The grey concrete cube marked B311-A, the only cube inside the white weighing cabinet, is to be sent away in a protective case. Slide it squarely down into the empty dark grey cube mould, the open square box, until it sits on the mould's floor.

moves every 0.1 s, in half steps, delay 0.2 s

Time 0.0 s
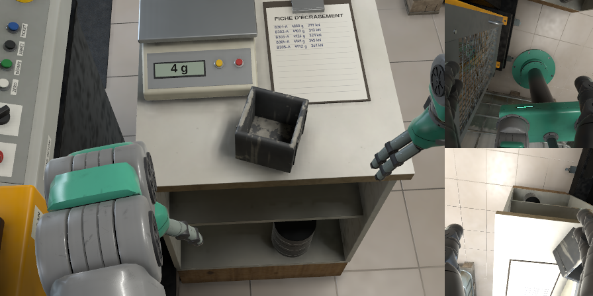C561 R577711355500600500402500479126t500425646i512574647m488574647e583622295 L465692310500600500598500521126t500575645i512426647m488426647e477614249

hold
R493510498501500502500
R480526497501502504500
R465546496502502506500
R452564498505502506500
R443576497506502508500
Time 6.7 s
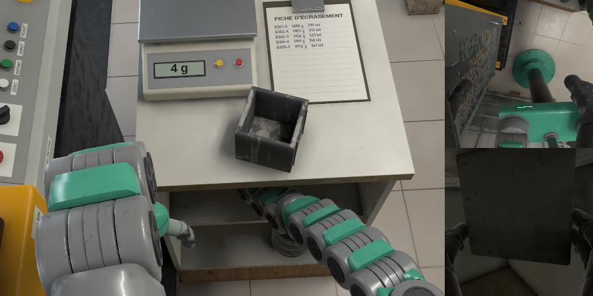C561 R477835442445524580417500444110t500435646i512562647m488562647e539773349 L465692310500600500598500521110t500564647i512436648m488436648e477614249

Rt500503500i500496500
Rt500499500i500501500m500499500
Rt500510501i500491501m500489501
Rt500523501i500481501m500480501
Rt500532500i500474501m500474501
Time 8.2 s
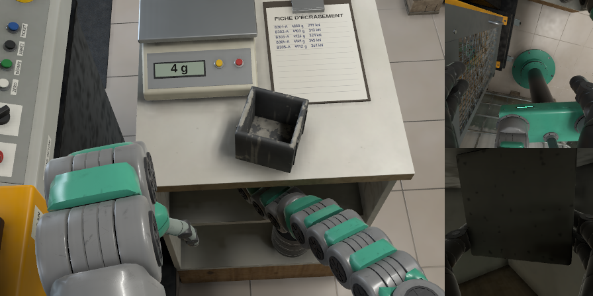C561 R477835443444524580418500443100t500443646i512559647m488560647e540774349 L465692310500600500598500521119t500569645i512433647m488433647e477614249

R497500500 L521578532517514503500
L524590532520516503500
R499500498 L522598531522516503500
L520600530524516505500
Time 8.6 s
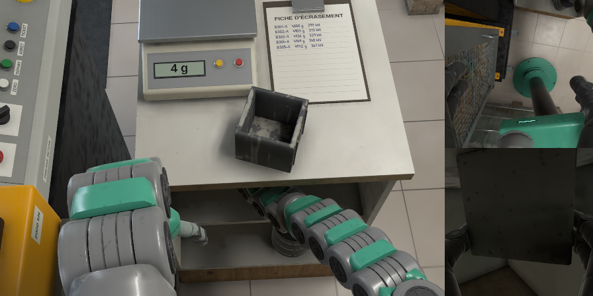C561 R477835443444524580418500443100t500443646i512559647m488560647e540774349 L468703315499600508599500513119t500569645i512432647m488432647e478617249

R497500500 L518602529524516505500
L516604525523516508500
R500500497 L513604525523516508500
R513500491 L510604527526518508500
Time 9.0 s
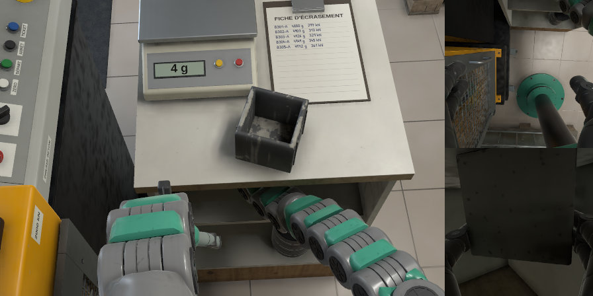C561 R477835443444524580418500443100t500443646i512559647m488560647e540774349 L472724323498597523600502502120t500569645i512432647m488432647e480625252

R526500481 L507606530526518508500
R543500471 L502606530525518511500
R557500463500504497500 L498602534528518514500
R571502458t500525499i500472500m500473500 L494598539531518515500
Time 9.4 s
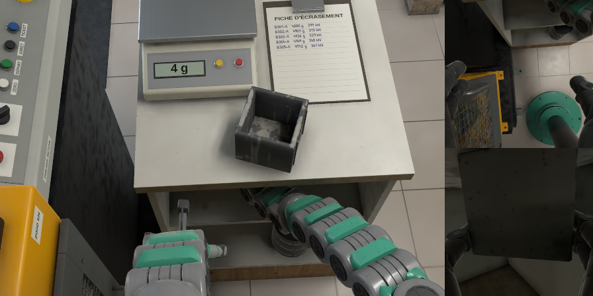C561 R479835441444524580418499443096t500445646i512558647m488559647e541772350 L474746329496592539599508490120t500569645i512432647m488432647e481636258

R577500453499504498500 L493596545531518515500
R581502451 L504592549530520510500e503596572
R579502449 L517586557531520505500
R578502448502502499500 L533584555529520496500
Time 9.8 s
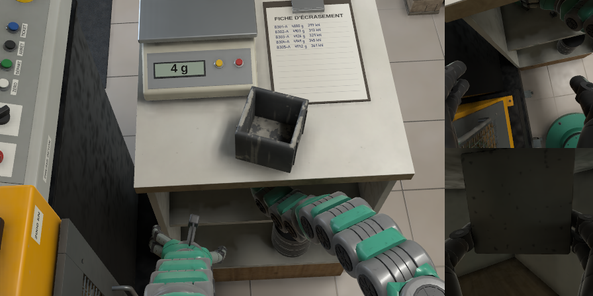C561 R491835432446524581417499445095t500446646i512557647m488558647e545763349 L473767338494582557596521480120t500569645i512432647m488432647e481652271

R573502444 L542582554528522492500
R566502437502502499500 L549580551528522487500e465614568
R562500432 L554580547525520484500
R558502430499502498500 L555582541525518479500
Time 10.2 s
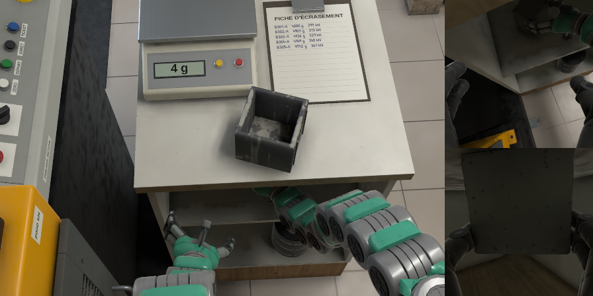C561 R506835421447524581416500446095t500445646i512557647m488558647e553758348 L479784351504569572592525470120t500569645i512432647m488432647e478673286

R555502430 L553580538523518478500
R551502431502500499500 L546578533522516476500e477632549
R549502432502500499500 L544576527524514475500e490636544
R546502431t500528499m500476500 L542578516522512476500
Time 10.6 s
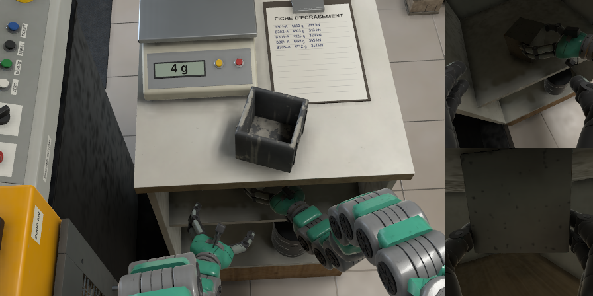C561 R517835408449525582415499447095t500445646i512556647m488557648e558755344 L491800361523555580591519462120t500569645i512432647m488432647e471698299

R546502434502500499500 L535580511521510475500
R544502438502502499500 L532578506521510475500
R539500444 L528578497519508476500
R534500448 L521570492519506479500
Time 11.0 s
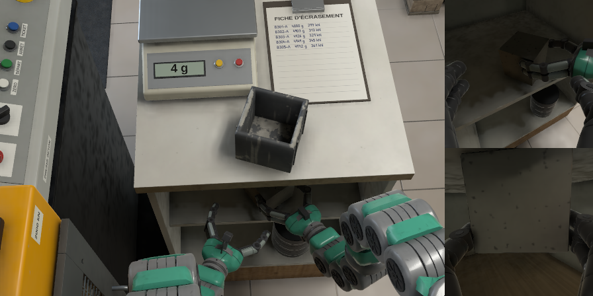C561 R527835394450524583415500448095t500445647i512556648m488557648e563755341 L500815366538538584589509456120t500569645i512432647m488432647e469725307

R528502460e528506492 L516558488514506482500
R519502471e524506495 L511542487511504487500
L505522494
hold
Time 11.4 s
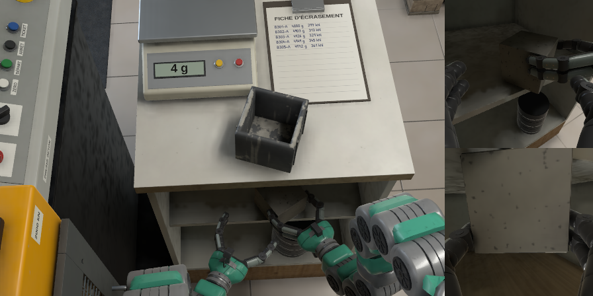C561 R533835385450524584414500449095t500445647i512556647m488557648e568756338 L505829365547521586587501452120t500569645i512432647m488432647e463752308

R505500494499500498500
hold
hold
R509502496500494500500
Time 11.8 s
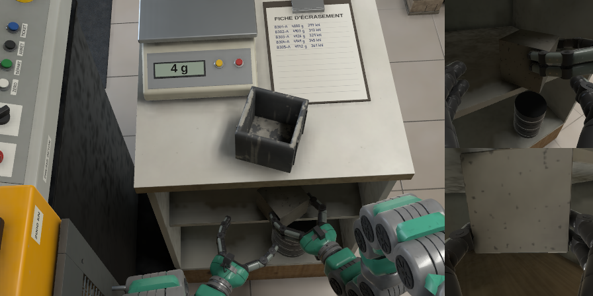C561 R534835383450524584414500449095t500445647i512556647m488557648e569757338 L506832364548518586587500451120t500569645i512432647m488432647e462757307

R518502494500488500500
R526500496500482497500
R532500496500478497500
R532500496499478498500
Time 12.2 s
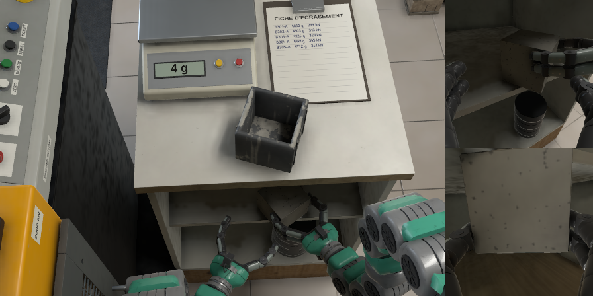C561 R535835383447524582416499446094t500445647i512556647m488557648e573757338 L506832364548518586587500451120t500569645i512432647m488432647e462757307

R530500498500480500500 L500500500
R525500497500482500500
R522500496500486497500
hold
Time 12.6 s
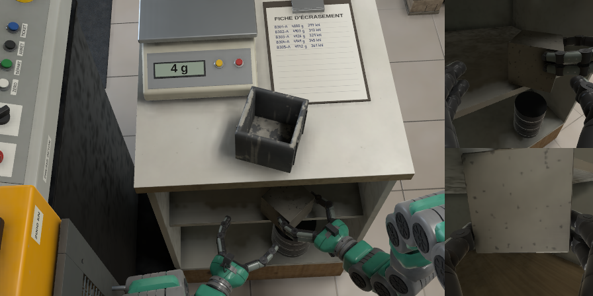C561 R539835382436524573425500434094t500446647i512557647m488558647e587756340 L506832364548518586587500451120t500569645i512432647m488432647e462757307

hold
R509500499500500500500
hold
R507500500t500519500i500479501m500481501 Lt500498500i500502500m500502500
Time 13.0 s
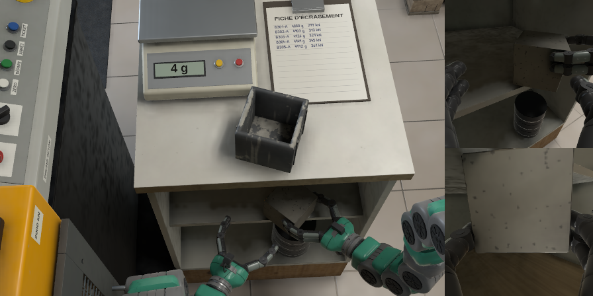C561 R541835382432524569429500430094t500446647i512557647m488558647e593755340 L506832364548518586587500451120t500569645i512432647m488432647e462757307

Rt500507501i500493501m500494501 Lt500495501
Rt500499500i500501500m500501500 Lt500498500
Rt500499500i500501500m500501500
Rt500498500i500501500m500501500 Lt500501500
Rt500498500i500501500m500501500
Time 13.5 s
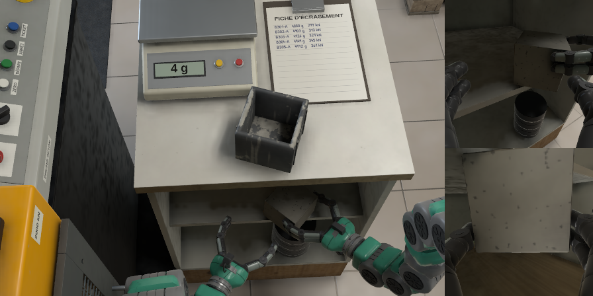C561 R541835382432524569429500430097t500445647i512559647m488559647e593756340 L506832364548518586587500451114t500566646i512434647m488434647e462757307

Rt500493500i500504500m500504500
Rt500493499i500505500m500505500
Rt500494499
Ri500501500m500501500
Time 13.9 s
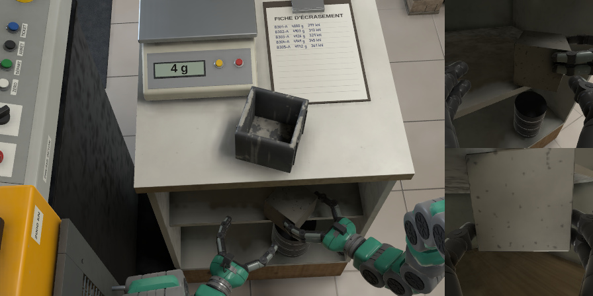C561 R542835382432524569429500430104t500441647i512562647m488562647e594755340 L506832364548518586587500451116t500567646i512435647m488435647e462757307

Ri500498499m500498499
Rm500498500
R498500501499500498500
R494498505491498491500
R489496508485496483500
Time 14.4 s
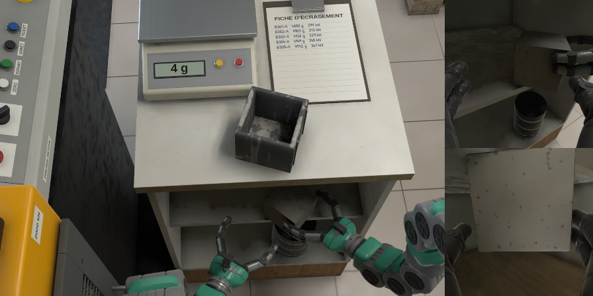C561 R542835382432524569429500430111t500436646i512563647m488564647e594755340 L506832364548518586587500451116t500567646i512435647m488435647e462757307

R484494512482496479500
R483494515479496478500
R483492515478496477500
R482494513477496475500 L503500500
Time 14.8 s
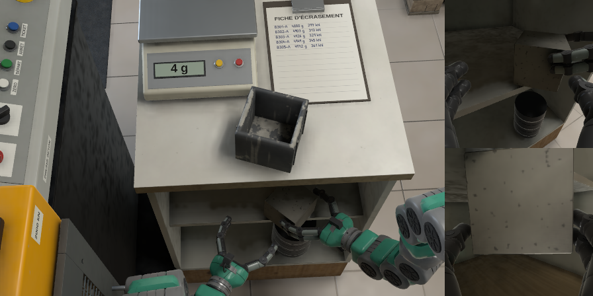C561 R540835383433537565431501428111t500435646i512563646m488564647e587746342 L506832364548518586587500451116t500567646i512435647m488435647e462757307

R482494513478496477500 L514502509500506500500
R481494511478496477500 L529504519500512500500
R482494513479496475500 L542508526500518500500
R485492513482498479500 L553508535500522500500
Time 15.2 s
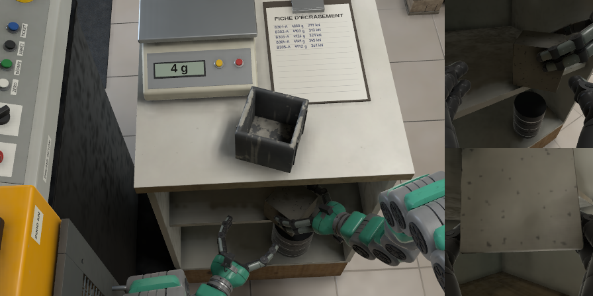C561 R537834386438556555433500426111t500435646i512563646m488564647e576732343 L507832365550518585586500450116t500567646i512435647m488434647e463757308

R492496506488500487500 L561510542500520500500
R497500500495500494500 L561514550500516500500
R499502498 L555514549500510500500
L544510547
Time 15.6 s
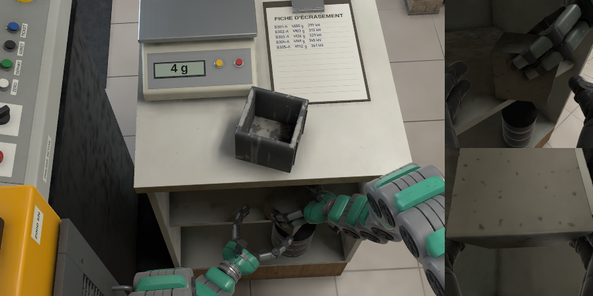C561 R534833388446570547434500424111t500435646i512563646m488564647e569722344 L518834372561517577578500438116t500567646i512434647m488434647e466759312

L533508535
L523504528
L511504515
hold
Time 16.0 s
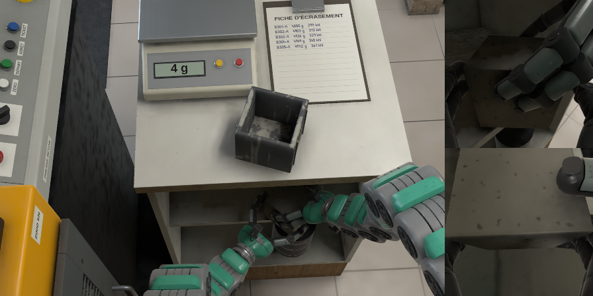C561 R534833388447571546435500424111t500435646i512563646m488564647e568722344 L528836381565517574575500434116t500567646i512434647m488434647e473763316

hold
hold
hold
hold
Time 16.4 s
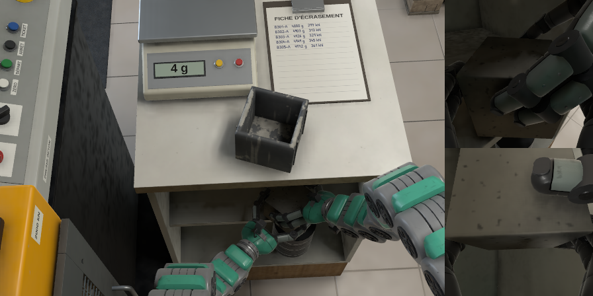C561 R534833388447571546435500424111t500435646i512563646m488564647e568722344 L530836383564517575576500435116t500567646i512434647m488434647e474764316

Rt500504500i500494501m500496500 Lt500495500i500504500m500504500
hold
Ri500494500m500496499 Lt500496500i500504500m500504500
Rt500502500i500496500m500496500 Lt500498500i500504500m500504500
Ri500496500m500496500 Lt500498500
Rt500502499i500501500m500495500 Lt500498500i500504500m500504500
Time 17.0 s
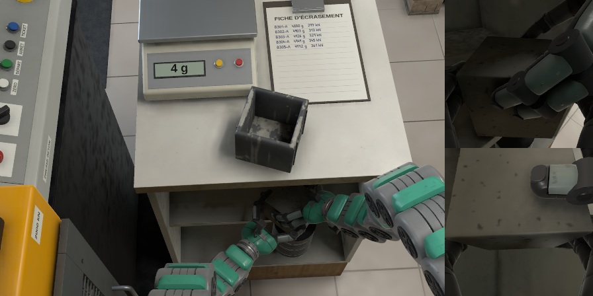C561 R534833388447571546435500424102t500440646i512557647m488559647e568722344 L530836383564517575576500435105t500562646i512440647m488440647e474764316

Rt500503499m500495500 Lt500497500i500504500m500504500
Rt500504500m500501500 Lt500497500i500504500m500504500
Rt500501500m500499500 Lt500497500i500499500m500499500
Rt500510501i500491501m500490501 Lt500497500
Rt500523501i500481501m500479501 Lt500501500i500501500m500501500
Rt500532498i500474500m500472500 Lt500490501i500511501m500511501
Lt500477500i500520501m500520501
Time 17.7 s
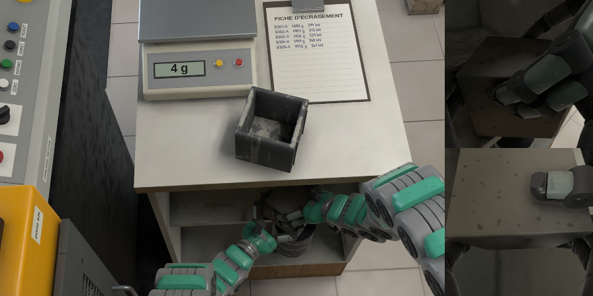C561 R534833388447571546435500424095t500444646i512556647m488556647e568722344 L530836383564517575576500435099t500557646i512441647m488441647e474764316

Rt500532497i500475499m500472499 Lt500468498i500526500m500526500
hold
Lt500469497i500526499m500526499
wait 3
R500496500 L500496500
R500488500 L502488499
R501474494 L501474494
R501460484 L501460484
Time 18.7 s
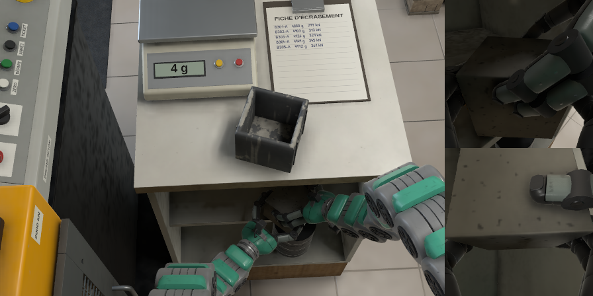C561 R534833388447571546435500424094t500445646i512556647m488556647e568722344 L530836383564517575576500435094t500555646i512444647m488444647e475763316

R503462460 L503464460
R507472435e478470467 L507468435
R509474414 L509476414499500498500
R512474405498500501500 L510476406
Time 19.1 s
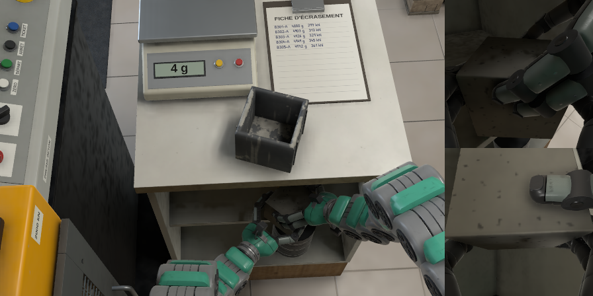C561 R534828383446571546435500424094t500445646i512556647m488556647e566717341 L530831379564518575576500435094t500555646i512444647m488444647e476757315

R515460409495498504500 L514460411495500504500
R518446420489496505500 L518446420489498505500
R523430441483494507500 L520428439484496509500e539396482
R525420459480494510500e561420492 L521418457480494510500e511378482
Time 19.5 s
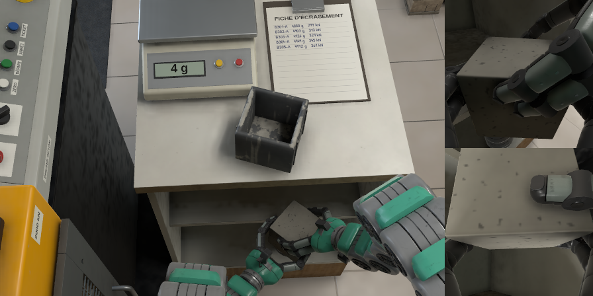C561 R536823364445571544435498424094t500445646i512556647m488556647e561712332 L532826359564520575576499435094t500555646i512444647m488444647e481749310

R527414476478494511500e573416498 L526410474478494511500e489370478
R525414487477494512500e570420498 L524408482479494508500e473372470
R524414492477494512500e564426496 L526408488477494509500e464376462
R526412496478494511500 L524408492477494512500e461384454
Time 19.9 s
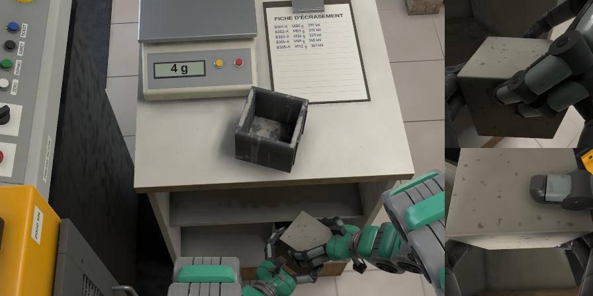C561 R540809354439572532439482423094t500445646i512556647m488556647e571696329 L536811349558535573579497439094t500556646i512445647m488445647e485725306

R526410498479494513500i500475500m500474499 L525404494477496512500e468388449
R524410495478496514500 L526404491477496509500e496386451
R521408495478496514500 L522402489479496508500
R516404495481496511500 L517396490480496510500
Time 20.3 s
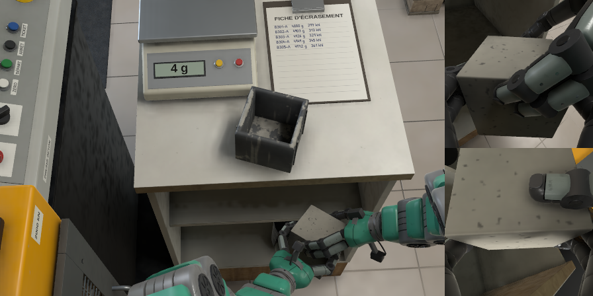C561 R545793352432571517445465424094t500444646i512555647m488555647e581682327 L541794347551552568582494443094t500555646i512445647m488445647e479700296

R512398496481498511500 L511392492483498510500
R506394495485498511500 L505390494487498509500
R499392498493500510500 L496386495492500506500
R490392497497502510500 L491388494496502505500
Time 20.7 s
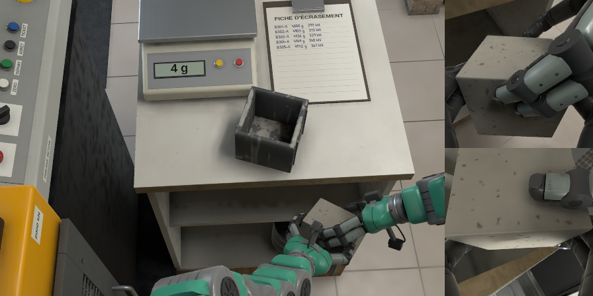C561 R549774350426567504450450430094t500444645i512555647m488555647e584671322 L544774344545565561584492446094t500555646i512444647m488444647e486673286

R486390498500504507500 L484390495502502503500
R478392497506504505500e484436445 L476392495507504502500
R473394497510506503500e479434434 L470396497511506502500
R469392498514508502500e474436427 L466394498514508499500
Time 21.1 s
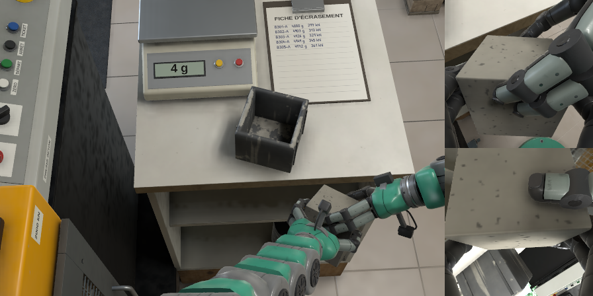C561 R547752349423564503452445432094t500444645i512555647m488555647e581658313 L543752343543569558584494446094t500555646i512444647m488444647e486654273

R466392498516508501500e470438422 L463396497516508498500
R462394506517506500500e470446428 L461400504516506498500
R460396517519504499500e470452438 L459402515519504496500
R459408535522500496500e473464460 L458414534521500495500
